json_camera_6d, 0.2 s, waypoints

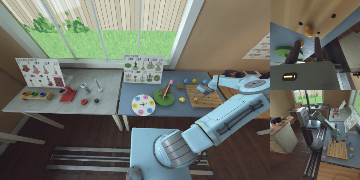R 601 60 811, -10 68 73, 67 59 -45, 41. Base. Head 2 53. Camera 777, 0 -61 -80
{"arm": {"position": [0.601, 0.060, 0.811], "rotation": [0.735, -0.440, 0.516, 0.670, 0.589, -0.452], "gripper": 0.041}, "base": [0.000, 0.000, 0.000], "head": [0.035, 0.920]}

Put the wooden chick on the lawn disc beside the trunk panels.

{"arm": {"position": [0.600, 0.070, 0.820], "rotation": [0.767, -0.398, 0.503, 0.630, 0.613, -0.476], "gripper": 0.041}, "base": [0.000, 0.000, 0.000], "head": [0.034, 0.920]}
